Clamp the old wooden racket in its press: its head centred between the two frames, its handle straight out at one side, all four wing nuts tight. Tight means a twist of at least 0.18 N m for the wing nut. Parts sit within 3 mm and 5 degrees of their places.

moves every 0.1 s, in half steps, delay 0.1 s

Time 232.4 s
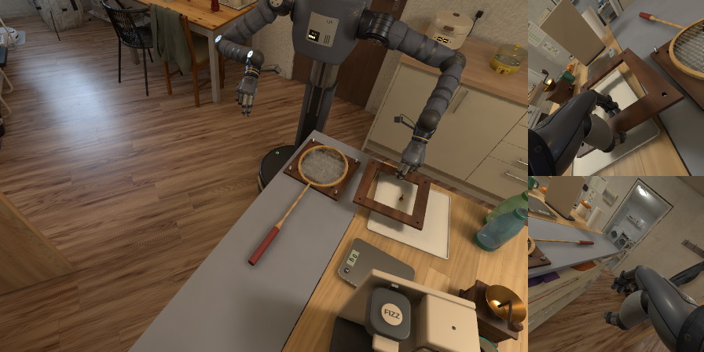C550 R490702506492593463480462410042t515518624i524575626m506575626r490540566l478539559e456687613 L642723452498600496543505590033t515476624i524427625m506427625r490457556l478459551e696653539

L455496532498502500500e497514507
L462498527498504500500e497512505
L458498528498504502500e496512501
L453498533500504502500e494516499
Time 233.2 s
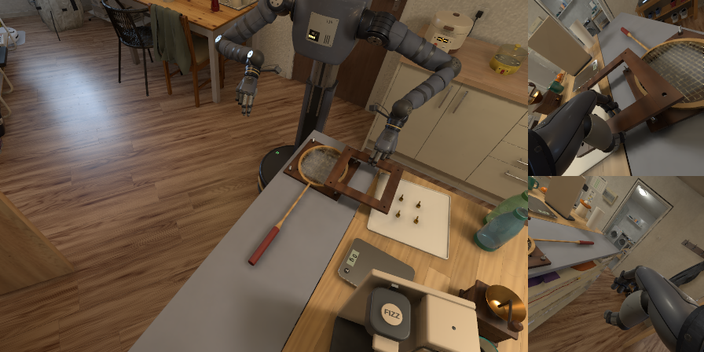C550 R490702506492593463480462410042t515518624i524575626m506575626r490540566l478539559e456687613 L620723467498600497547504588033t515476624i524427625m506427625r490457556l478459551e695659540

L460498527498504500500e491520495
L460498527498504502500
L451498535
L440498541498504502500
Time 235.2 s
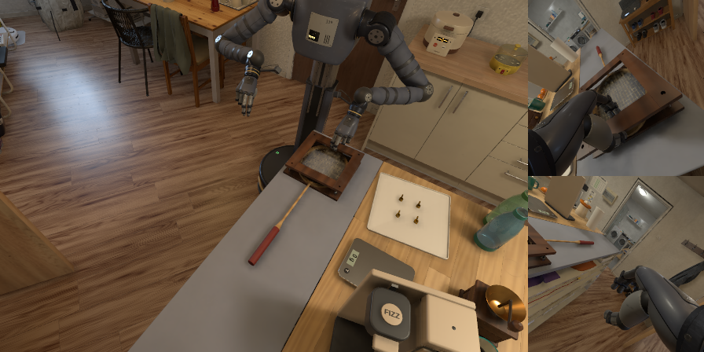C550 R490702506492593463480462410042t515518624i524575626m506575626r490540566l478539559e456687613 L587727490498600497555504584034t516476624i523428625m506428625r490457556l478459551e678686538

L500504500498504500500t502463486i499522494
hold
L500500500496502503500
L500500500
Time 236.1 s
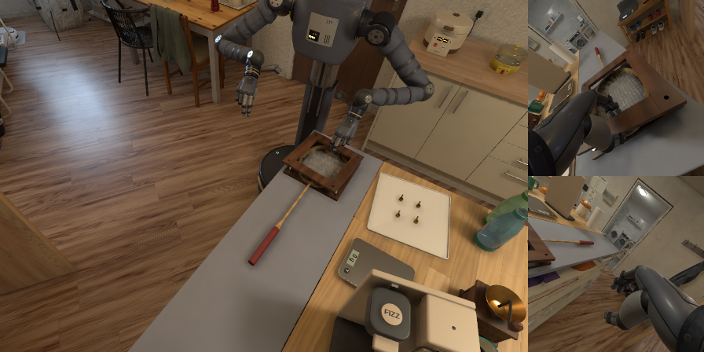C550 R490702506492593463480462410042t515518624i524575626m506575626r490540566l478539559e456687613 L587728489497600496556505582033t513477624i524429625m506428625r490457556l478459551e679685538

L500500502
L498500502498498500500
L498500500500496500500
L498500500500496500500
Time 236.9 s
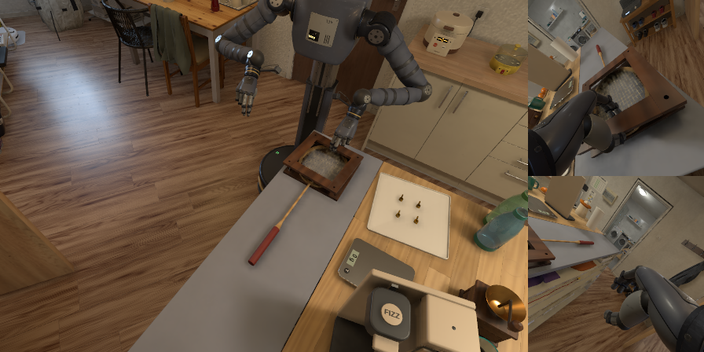C550 R490702506492593463480462410042t515518624i524575626m506575626r490540566l478539559e456687613 L587729490498600496553504585033t513477624i524429625m507428625r490457556l478459551e678687539

L498500500498496500500
L500500500498496500500
L500500500
hold
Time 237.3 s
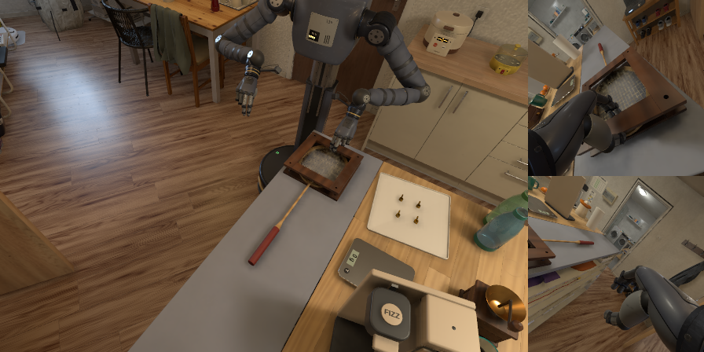C550 R490702506492593463480462410042t515518624i524575626m506575626r490540566l478539559e456687613 L587729489498600496551504586033t513477624i524429625m507428625r490457556l478459551e677689539

Lt508462485
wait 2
L498500500498498500500
L498500500498496500500
L498500500498494500500
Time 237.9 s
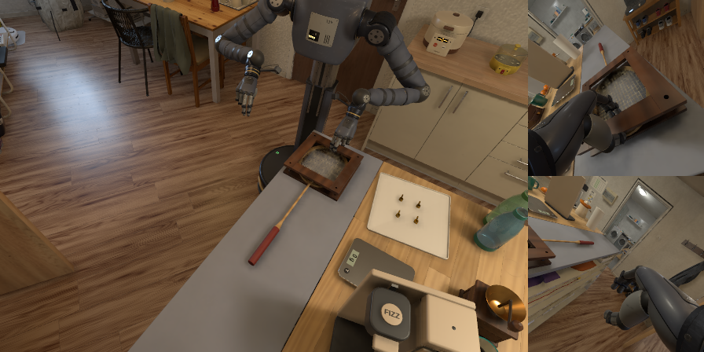C550 R490702506492593463480462410042t515518624i524575626m506575626r490540566l478539559e456687613 L587729489498600496550504586033t513477624i524429625m507428625r490457556l478459551e677689540

hold
L500496500498496502500
L500496500498496502500t509462485
hold
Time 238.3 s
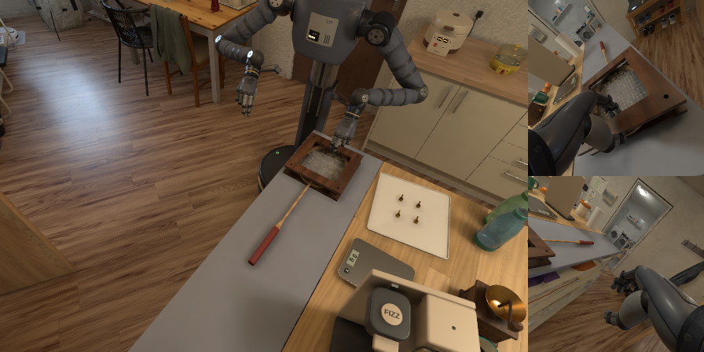C550 R490702506492593463480462410042t515518624i524575626m506575626r490540566l478539559e456687613 L587729490498600496548504588034t514477624i524429625m507428625r490457556l478459551e676690540

L500498500498498500500
hold
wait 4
L502498500498500500500
hold
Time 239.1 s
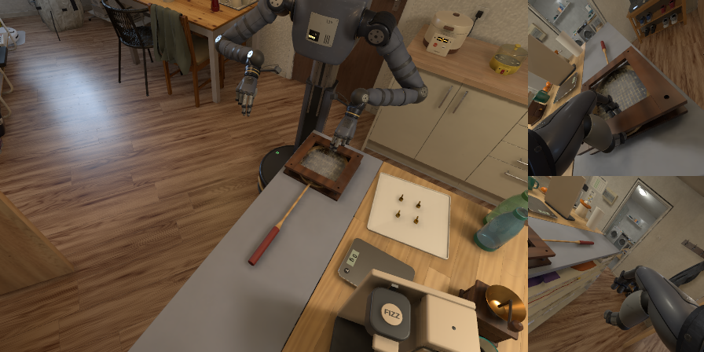C550 R490702506492593463480462410042t515518624i524575626m506575626r490540566l478539559e456687613 L587729490498600496547505588034t514477624i524429625m507428625r490457556l478459551e675690541

hold
hold
L500498498
L500498498500500500500
L502498498
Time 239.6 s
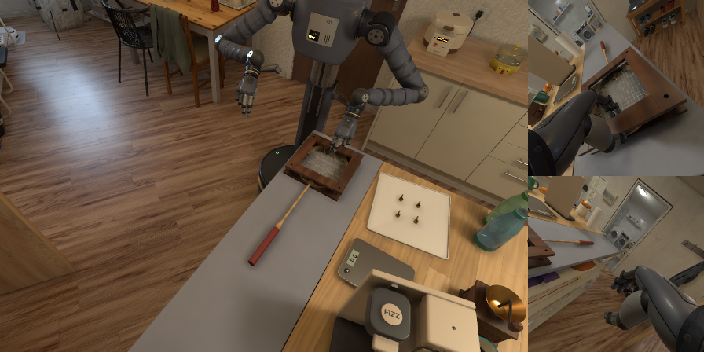C550 R490702506492593463480462410042t515518624i524575626m506575626r490540566l478539559e456687613 L587729490498600496548505588034t515477624i524429625m507428625r490457556l478459551e676690540

L502498498498500500500
hold
L500500498498500502500
hold
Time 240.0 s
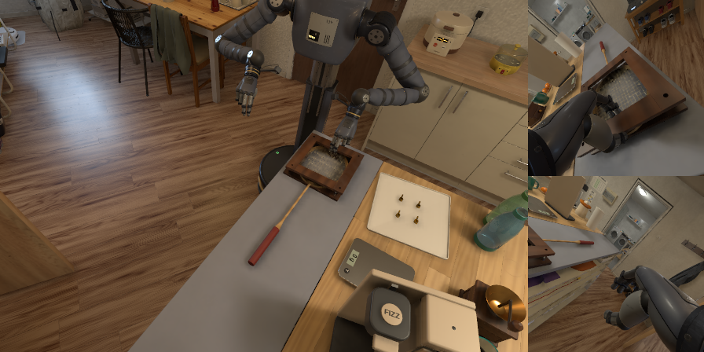C550 R490702506492593463480462410042t515518624i524575626m506575626r490540566l478539559e456687613 L587729489499600496549504587034t515477624i524429625m507428625r490457556l478459551e676689540

hold
L500498498498500500500
L500498498498502500500
hold
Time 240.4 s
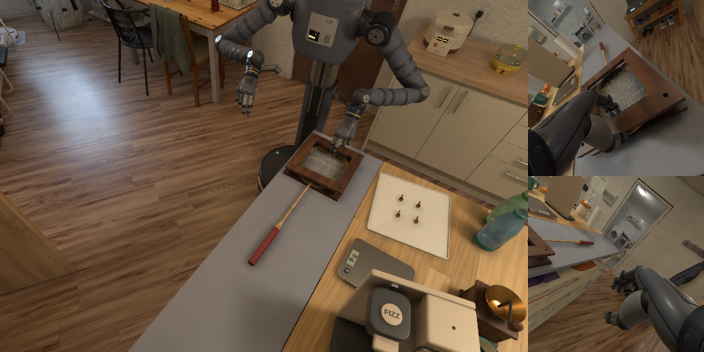C550 R490702506492593463480462410042t515518624i524575626m506575626r490540566l478539559e456687613 L587729489498600496550505587034t516477624i524429625m507428625r490457556l478459551e677689540

L500498498498502500500
L500498498498504500500
hold
hold
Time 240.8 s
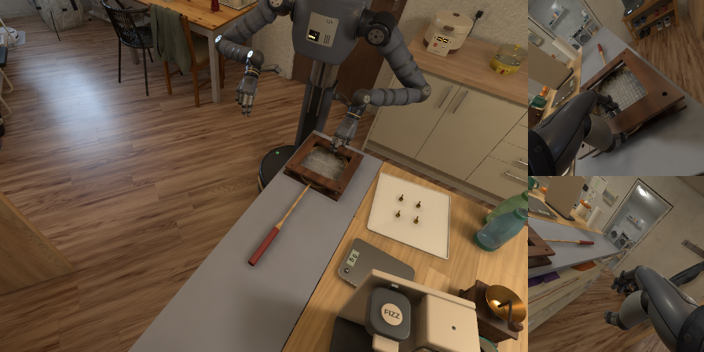C550 R490702506492593463480462410042t515518624i524575626m506575626r490540566l478539559e456687613 L587729489498600496552505585034t517477624i524429625m506429625r490457556l478459551e677688539

hold
L498498498500502502500
hold
L498498498498502500500
hold
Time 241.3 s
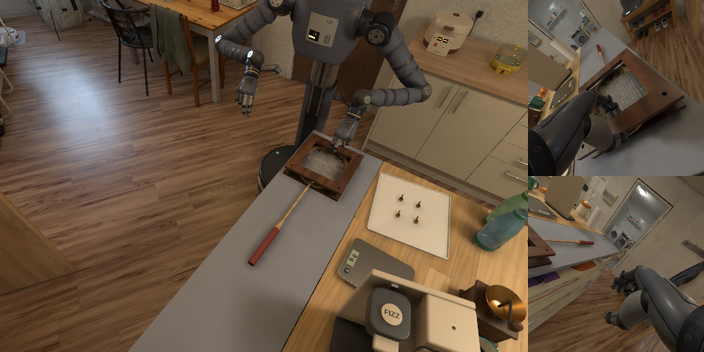C550 R490702506492593463480462410042t515518624i524575626m506575626r490540566l478539559e456687613 L587729489498600497553504584034t517477624i524429625m506429625r490457556l478459551e677687538

L498498500498502500500
hold
hold
hold
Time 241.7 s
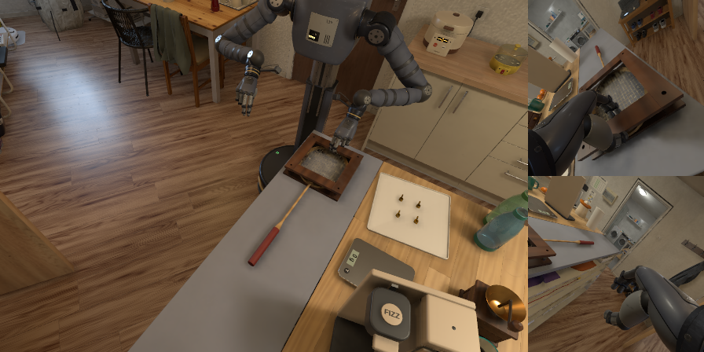C550 R490702506492593463480462410042t515518624i524575626m506575626r490540566l478539559e456687613 L587729489498600496555504583034t517477624i524429625m506429625r490457556l478459551e678687538

Lt504462485i497521493
hold
L500498500498502502500
hold
hold
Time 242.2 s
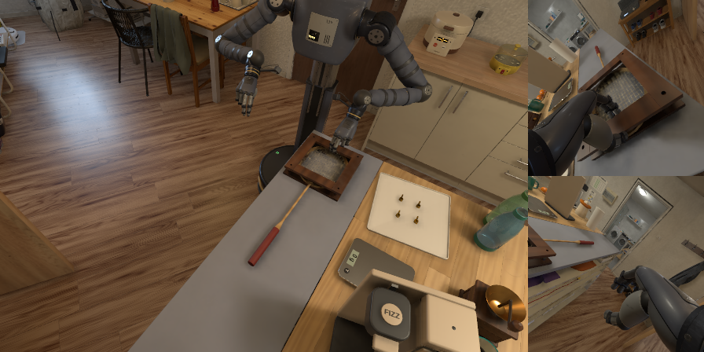C550 R490702506492593463480462410042t515518624i524575626m506575626r490540566l478539559e456687613 L587729489498600496556504583034t517477624i523429625m506429625r490457556l478459551e678687538

L500498500498500500500
hold
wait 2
Lt503462485
L500498500498502500500
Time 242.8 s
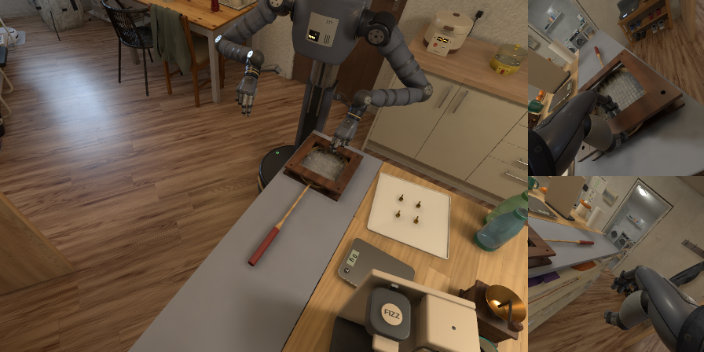C550 R490702506492593463480462410042t515518624i524575626m506575626r490540566l478539559e456687613 L587729489498600496556504583034t517477624i523429625m506429625r490457556l478459551e678687538

hold
hold
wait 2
L500498500498502502500
Lt502462485
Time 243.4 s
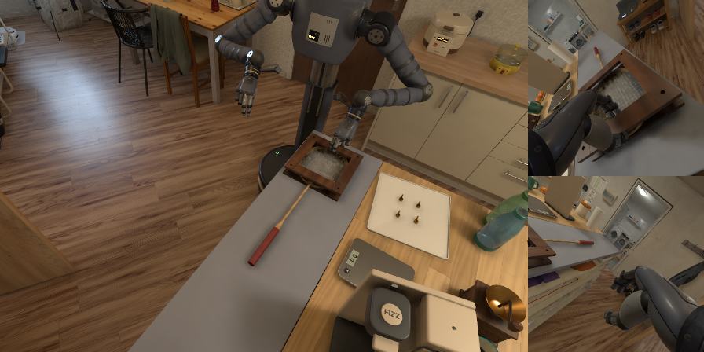C550 R490702506492593463480462410042t515518624i524575626m506575626r490540566l478539559e456687613 L587729489498600496557504582033t517477624i523429625m506429625r490457556l478459551e678686538

hold
L500498502498502500500
hold
hold
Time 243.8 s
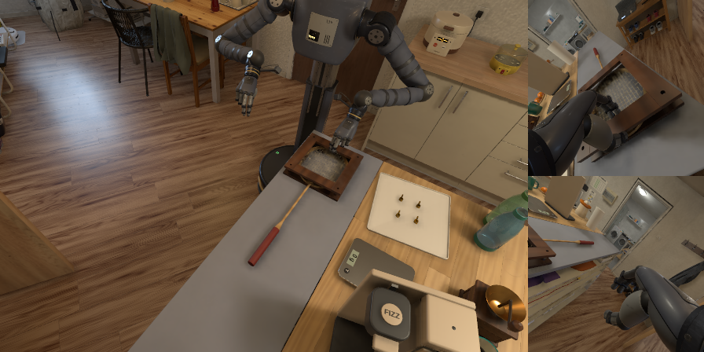C550 R490702506492593463480462410042t515518624i524575626m506575626r490540566l478539559e456687613 L587729489498600496558505581033t517477624i523429625m506429625r490457556l478459551e679686537

L500496500t501462486i499521493
hold
hold
L500498500
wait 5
Lt500462485
L498498500498500500500
hold
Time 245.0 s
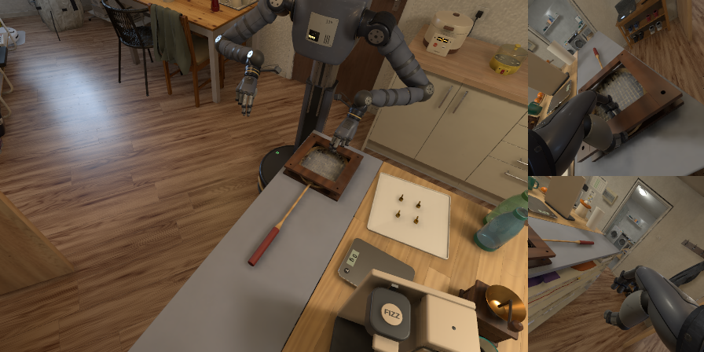C550 R490702506492593463480462410042t515518624i524575626m506575626r490540566l478539559e456687613 L587729489498600496558504581034t516477624i524429625m506429625r490457556l478459551e679686537

L498496500498500502500
hold
hold
hold
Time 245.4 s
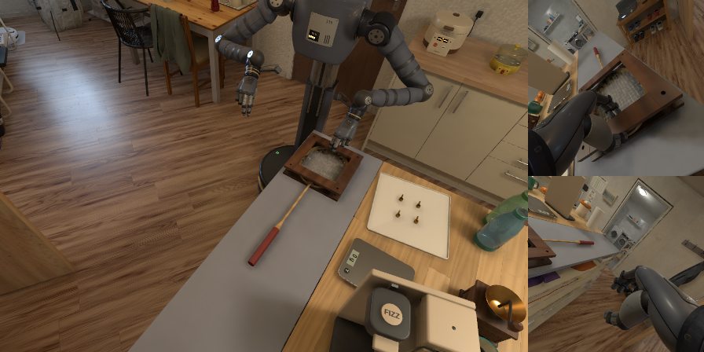C550 R490702506492593463480462410042t515518624i524575626m506575626r490540566l478539559e456687613 L587729489498600496557504582034t516478624i524429625m506429625r490457556l478459551e678686538

hold
Lt500462486
hold
hold
L498498500
L498502500
L500504500
L500504502
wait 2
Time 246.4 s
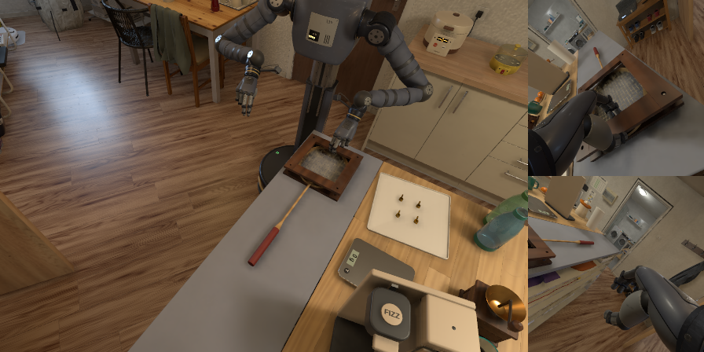C550 R490702506492593463480462410042t515518624i524575626m506575626r490540566l478539559e456687613 L587730489498600496557505582034t516478624i524429625m506429625r490457556l478459551e678686538

hold
hold
hold
Lt499462486i498520494
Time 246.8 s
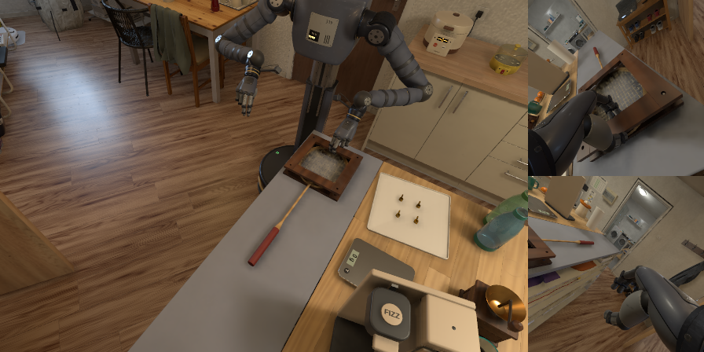C550 R490702506492593463480462410042t515518624i524575626m506575626r490540566l478539559e456687613 L587730489498600496557505582034t516478624i524429625m506429625r490457556l478459551e678686538

hold
L500498502
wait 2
L500506502
L500514500
L500516500
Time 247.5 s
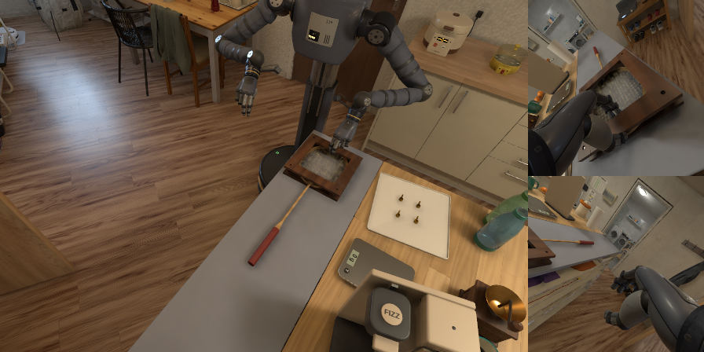C550 R490702506492593463480462410042t515518624i524575626m506575626r490540566l478539559e456687613 L587731489497600496557505582034t515478624i524429625m506429625r490457556l478459551e678687539

L500514502
L500508502
hold
hold
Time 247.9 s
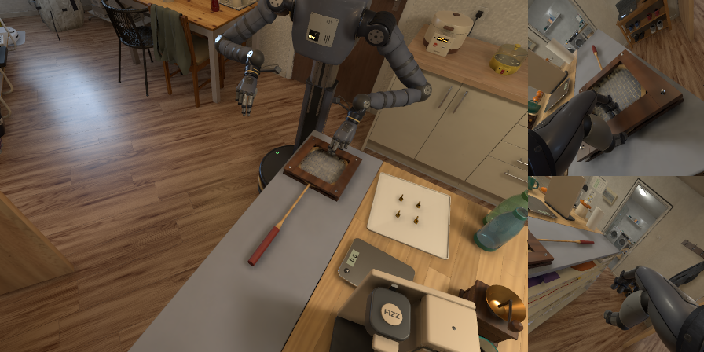C550 R490702506492593463480462410042t515518624i524575626m506575626r490540566l478539559e456687613 L587734489497600496557505582034t515478624i524429625m506429625r490457556l478459551e678687540

L500502500502500500500t499480495i499511497m500511496
Lt501500500i500500501m500501500
L502498502t500501500i500498500m500499500
L502494502498502500500t500502500i500497500m500497500
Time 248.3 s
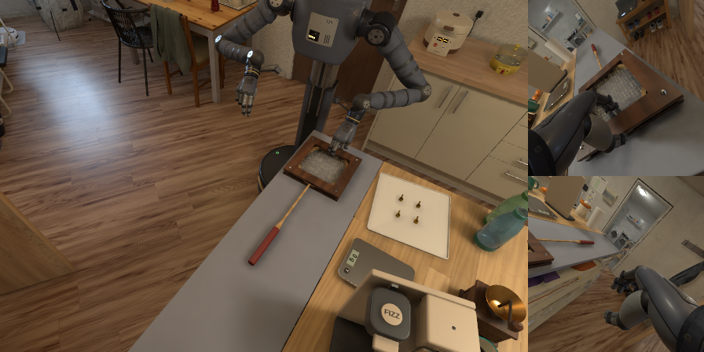C550 R490702506492593463480462410042t515518624i524575626m506575626r490540566l478539559e456687613 L587734489498600497557504582037t515479625i524427626m506428625r490457556l478459551e678688539

L500490500t500503500i500497500m500497500
L500484500t500509500i500493500m500493500r500501502l500501501
L500468500t500507500i500495500r500503503l501502505
L500450500t500503500m500497500r500502506l501501504
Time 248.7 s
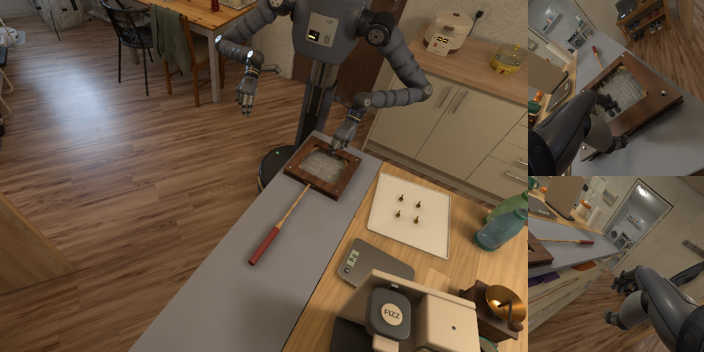C550 R490702506492593463480462410042t515518624i524575626m506575626r490540566l478539559e456687613 L587731489498600496557504582049t515485625i524421626m506422625r490458557l478459551e678687539

L500442498r500501504l501502504e505478473
L500444500r500500503l500501504
L500466500r500500502l500500504
Lr500500502
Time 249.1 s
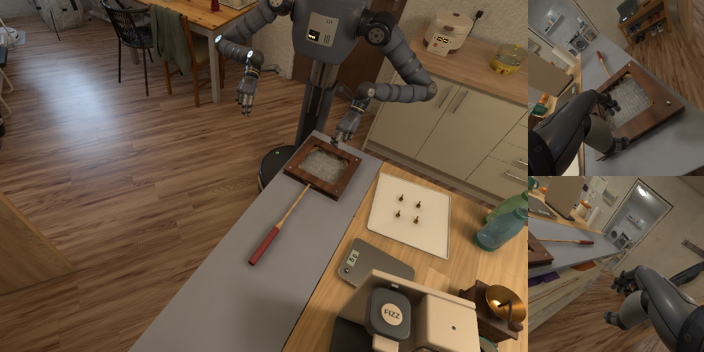C550 R490702506492593463480462410042t515518624i524575626m506575626r490540566l478539559e456687613 L587719489498600496557505582051t515486625i524420626m506420625r490460562l478461557e679683534

Lr500500502
L500500500r500500502
Lr500500502
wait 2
L500500498
hold
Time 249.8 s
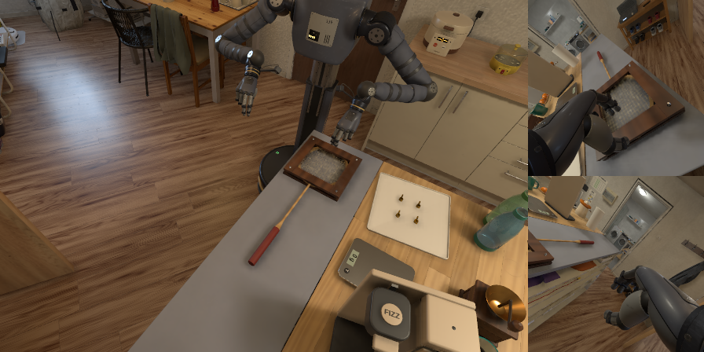C550 R490702506492593463480462410042t515518624i524575626m506575626r490540566l478539559e456687613 L587719489498600496557504582051t515486625i524420626m506420625r490460566l478461559e679682533

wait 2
Li499499500m500501500
Lt500506501i498493501m499510497
Lt500515501i495483501m499529479
Lt500522499i495479499m500533460
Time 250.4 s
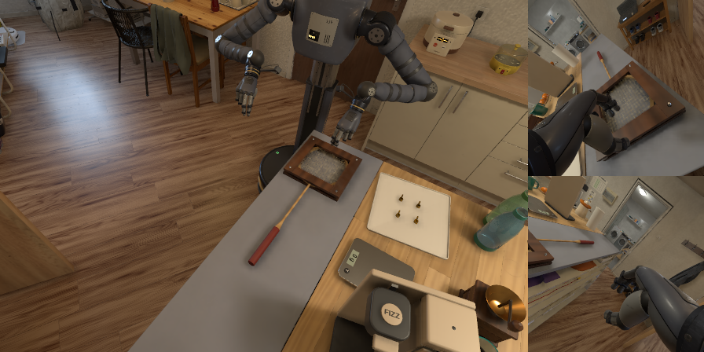C550 R490702506492593463480462410042t515518624i524575626m506575626r490540566l478539559e456687613 L587719488498600496557504582054t515490625i523415627m506428623r490460566l478461559e679682533

Lt500519497i494483496m500520461
Lm501506474
Li497497499
Lm501501494
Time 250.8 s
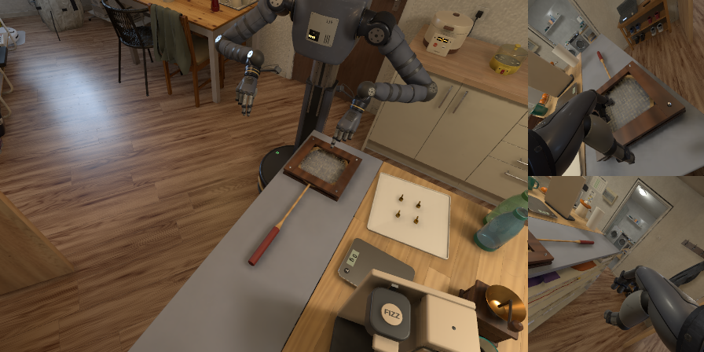C550 R490702506492593463480462410042t515518624i524575626m506575626r490540566l478539559e456687613 L587719488498600496557504582070t515511623i516398625m506455578r490460566l478461559e679682533

Lm500501497
hold
hold
L520500476496488501500t500489502i500510502
L542502450492476501500t500484501i500517500
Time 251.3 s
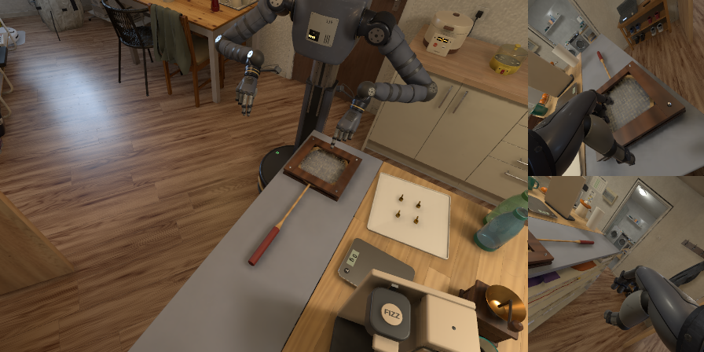C550 R490702506492593463480462410042t515518624i524575626m506575626r490540566l478539559e456687613 L587719488498600496557504582072t515512623i515395624m506457574r490460566l478461559e679682533

L561506430489466504500t500484497i500515497
L573508416485458505500t500488491i500512489
L578508411483454505500t501488484i501511484
L574506412483456505500t501490486i501510487
